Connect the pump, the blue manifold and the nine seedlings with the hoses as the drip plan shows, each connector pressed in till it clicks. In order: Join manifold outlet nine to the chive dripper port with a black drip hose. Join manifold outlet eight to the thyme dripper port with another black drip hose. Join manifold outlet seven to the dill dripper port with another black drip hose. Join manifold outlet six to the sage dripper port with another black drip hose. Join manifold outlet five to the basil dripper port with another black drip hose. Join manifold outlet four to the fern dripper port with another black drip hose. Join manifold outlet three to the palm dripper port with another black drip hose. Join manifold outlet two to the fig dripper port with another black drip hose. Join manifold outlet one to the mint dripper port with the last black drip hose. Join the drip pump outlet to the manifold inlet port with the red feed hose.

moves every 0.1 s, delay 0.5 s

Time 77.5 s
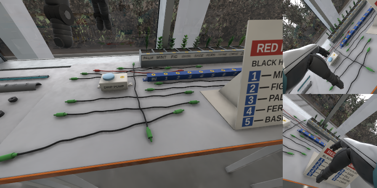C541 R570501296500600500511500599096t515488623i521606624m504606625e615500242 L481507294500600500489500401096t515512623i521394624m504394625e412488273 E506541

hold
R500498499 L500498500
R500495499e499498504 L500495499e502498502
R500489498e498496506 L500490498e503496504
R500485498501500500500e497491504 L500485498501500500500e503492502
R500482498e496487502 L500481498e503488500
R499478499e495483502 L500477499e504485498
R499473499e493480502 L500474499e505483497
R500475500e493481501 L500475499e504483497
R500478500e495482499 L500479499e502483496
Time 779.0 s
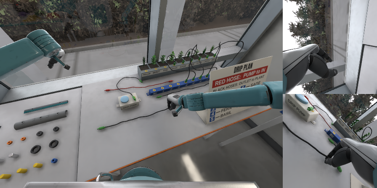C551 R544633333500600500469500595000t514540624i517549625m506545563e609546286 L384578367429571501500500400018t515477624i515430626m507457574e383546280 E500550

hold
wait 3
R500503500
R500505500
R500504500t501505498i500496498m500499503
Rt501495499i499508500m500498507
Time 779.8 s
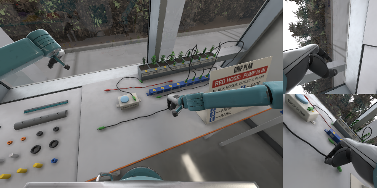C551 R544633333500600500469500595000t514540624i517549625m506545563e609546286 L384578367429571501500500400018t515477624i515430626m507457574e383546280 E500550

Rt501489500i498516501m500499507
Rt501490500i498518501m500499508
Ri498511500m500500503
Ri499504500m500500502
Rm500500502
R500499500t500499500
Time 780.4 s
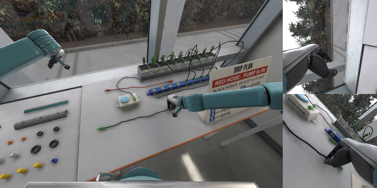C551 R544634333500600500469500595000t514538624i517550625m506544566e609547286 L384578367429571501500500400018t515477624i515430626m507457574e383546280 E500550

R500492500
R500483500
R500479500
R500480500
R500488500
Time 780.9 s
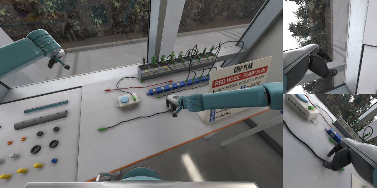C551 R544634333500600500469500595011t515529624i515565626m506543573e609547286 L384578367429571501500500400018t515477624i515430626m507457574e383546280 E500550

hold
hold
hold
R498500501501501495500t500501500i500499500 L511510496503499498500t500496500i500505500
R496500501503501489500e483496514 L523520491507499496500
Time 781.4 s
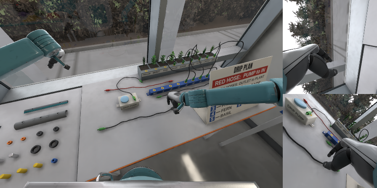C551 R544627333500600501469499595011t515528624i515566626m507543574e611543285 L384577367429571501500500400018t515477624i515430626m507457574e383546280 E500550

R494500503505501485500e476496519 L531529487509499495500t500496500
R495501507506502484500 L535532485509499494500t500499500i500503499
R498501511506502484500 L537535484507499495500t501493499i501508498m500500499e504516501
R501501515506501483500 L537536485505499497500t500499500i500502500m500500501
R502501519507501483500 L536537484503499499500t501494499i501506499m500500499
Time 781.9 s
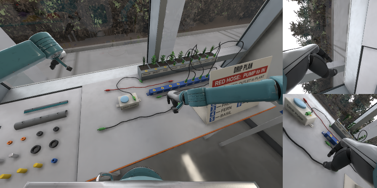C551 R543626333505600501469500595011t515528624i515565626m507543574e610542286 L387580366431572502500503400016t515475624i515432626m507457574e383547280 E500550

R503500521507502483500 L536538483501500500500t499501501i499496501m500500501
R502499520507502483500 L536538483499501502500
R501497518508501483500e475510509 L535538484497501503500
R499496514508501484500e477511507 L532536485495501505500t500501500
R497497510507501487500 L528534486494501506500
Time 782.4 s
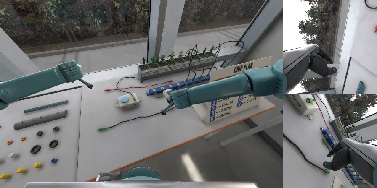C551 R544626339534593511471499596010t515529624i515565626m507543574e597541295 L406598359436576511503516401007t516470624i516439625m507457574e384556279 E500550

R497504506506501490500 L520532490495501505500
R498512503504501493500 L511528495496500503500e515511505
R499510501 L505517498
hold
R500500500
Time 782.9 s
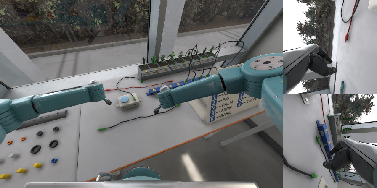C551 R545624349560577521473494596010t515529624i515565626m507543574e583545301 L424618350432573509500512401009t515471625i515436625m507457574e394568284 E500550

hold
hold
hold
L500500500
B497494505
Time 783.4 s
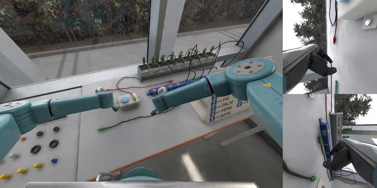C551 R545627350567571524474492596010t515529624i515565626m507543574e576549302 L428627348429570506500508400009t515471624i515436625m507457574e401573286 E500550

B492483514
R501500499 B487470523
B483459531
B480452538
B478447543
R500500500 B477444544
B477445543
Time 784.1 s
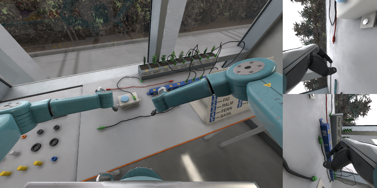C551 R545627350567571524474492596010t515529624i515565626m507543574e577549302 L429627347429571505500508400009t515471624i515436625m507457574e402573285 E500550

B479449541
B482455536
B485463530
B489474521
B494486512
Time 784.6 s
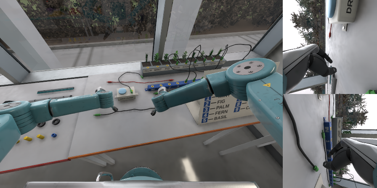C551 R545627350567571524474492596010t515529624i515565626m507543574e576549302 L428627348429571506500508400009t515471624i515436625m507457574e402573286 E500550

hold
hold
hold
hold
hold
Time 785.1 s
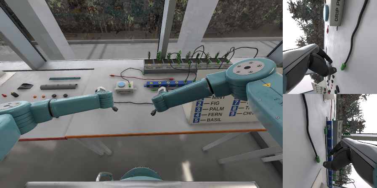C550 R544627350566571524474492596010t515529624i515565626m507543574e575549302 L428627348429570506500508400009t515471624i515436625m507457574e401573286 E500550

hold
R501512499500499500500e504512497 L500505496500503500500
R503521497500498499500e504522495 L500509493500506500500
R503517497e503517496 L500515494500505500500
R501507499 L500518498
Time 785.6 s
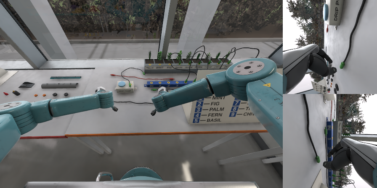C551 R545627350566571524474492596010t515529624i515565626m507543574e576549302 L428627348429570506500508400009t515471624i515436625m507457574e401573286 E500550

R500508500 L500518499
R500512500 L500514500
R500510500 L500509500
R500505500 L500505500
R500504500
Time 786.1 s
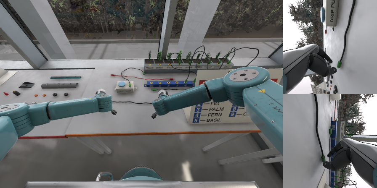C551 R545633349567570525472492596010t515529624i515565626m507543574e577555301 L428630346430570510494508400009t515471624i515436625m507457574e400574284 E500550

Rt503499501 L499504500t504501500
Rt504499501
Rt504501501i500496500 Lt504497500i500503500
Rt504505501i501494500 Lt504496501i501505500
Rt503505500i501493500 Li501505500
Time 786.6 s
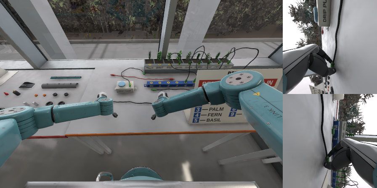C550 R545636350567570525472492596010t513529624i515565626m507543574e576558301 L429636346430570510494508401009t512470624i515436625m507457574e402577284 E500550

Rt504506500i501493500 Lt504495500i501506500
Rt504508500i501493500 Lt504494500i501507500
Rt503503499i501496499 Lt504493500i501507500
Rt504508498i502491497m500500499 Lt503499500i501506499
Rt504513495i503486494m500500497 Lt503493498i501510497m500500499
Rt504517494i503482493 Lt504488496i503515494m500500497
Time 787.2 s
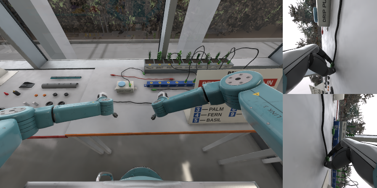C550 R545636350567570525472492596005t512531625i515561626m506543574e576558301 L429636346429570510494508400006t512469625i516438626m507457574e402577284 E500550

Rm500500497 Lt504483494i503518492
Rt503516495i503481493m500500497 Lm500500497
Rm500500497 Lt504483494i503519493m500500497
Rm500500497 Lm500500497
hold
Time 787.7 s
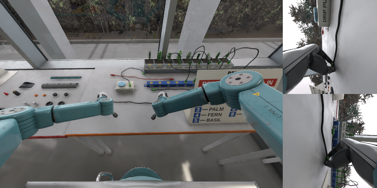C550 R545636350567570526472492596001t513534624i516558626m506543573e576558301 L429636346430570510494509401002t512467625i516442627m507457574e402577284 E500550

Rm500500497 Lt504484495m500500497
hold
R498495499499500501500t503515495i503483493m500500497 L502495499499500499500
R494480499500501503500t503514496i503483494m500500497 L508481500500499497500t504485496i503517494m500500497
R490462502502504506500t503512496i502486495m500501498e506478503 L516464504501498494500t503488496i502514495
R490452504503506510500t503508498i501491497m500501498e509473503 L523456507502497491500t502491498i501509497m500500497
R492452506505508513500t503507499i501493498m500501500e512474501 L526458511503496488500t501493498i501508498m500499499
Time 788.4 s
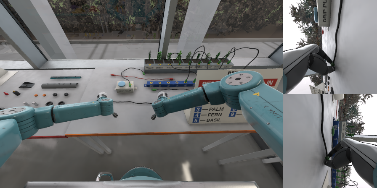C550 R545636350567570526472491596001t513535624i516558626m507544567e576558301 L429636346430570510494509401000t512465624i516442626m507457568e402577284 E500550

R496459508506508515500t503508498i501492497m500500501 L526465513503495486500t501492498
R499467508506509516500t502510497i501491497 L524470515503494485500i501508498m500499501
R500474506505509516500t502508498i501493498 L523474517504494485500e511492511
R500480505505509516500m500500501 L521477519505494485500
R499485504505509516500 L520479520505494485500
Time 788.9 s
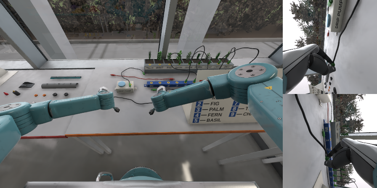C550 R542623350561575524477487597002t512534624i516557626m507544563e579550301 L435624347435576510497510401001t513466625i516443626m507456564e402573286 E500550

R499490503505509516500m500500501 L518481521505494485500
R500494503505509516500e509503496 L517482522505494485500m500501501
R500496502506509516500e509504496 L516482523505494484500t502491498i502509497
R500499501506509516500e509507495 L516483524505494484500
R499501501505509516500 L515485524505494485500t502490497
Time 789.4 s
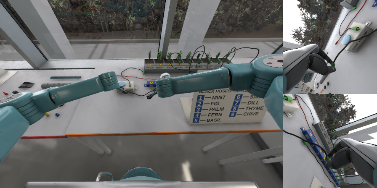C551 R540606354541588525499473596002t513534625i516558626m507544564e587544299 L449608355457590510511516402002t513467625i516443627m507455565e407569292 E500550

R500502502505509516500 L515486524505494485500t501488496i501510496m500499499
R500503504505509517500 L513488524505494484500t501487496i501512496m500499498
R500503506505508517500 L512489523506494484500t501487496i502514495
R501503506504506512500 L509492518505495488500t502486496i503515495m500500498
R501502503502503506500
